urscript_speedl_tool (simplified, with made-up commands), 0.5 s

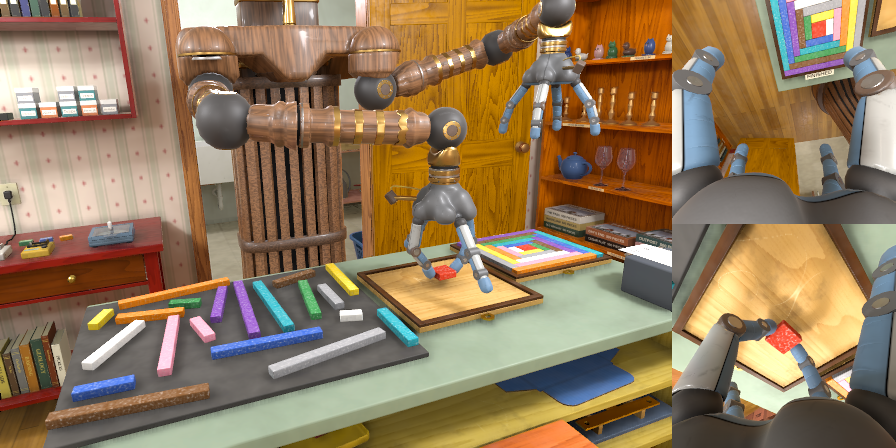R 204 366 921, 0 100 0, 93 0 36, 37, tips 0 -28 179, 140 0 163, 0 28 179, -140 0 163. L 533 121 1233, 0 100 0, -59 0 -81, 195, tips 0 110 179, 110 0 179, 0 -110 179, -110 0 179. Camera 418, -1 27 96, 100 4 0

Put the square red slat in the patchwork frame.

right: speedl(in_tool([-0.002, 0.001, 0.032, 0.01, 0.00, 0.02]), a=5)
right: rq_move(226)
right: set_thumb([0.000, 0.000, 0.000])
right: set_index([0.000, 0.000, 0.000])
right: set_middle([0.000, 0.000, 0.000])
right: set_ring([0.000, 0.000, 0.000])
left: speedl(in_tool([0.000, 0.000, 0.000, 0.00, 0.00, 0.00]), a=5)
left: rq_move(0)
left: set_thumb([0.000, 0.000, 0.000])
left: set_index([0.000, 0.000, 0.000])
left: set_middle([0.000, 0.000, 0.000])
left: set_ring([0.000, 0.000, 0.000])
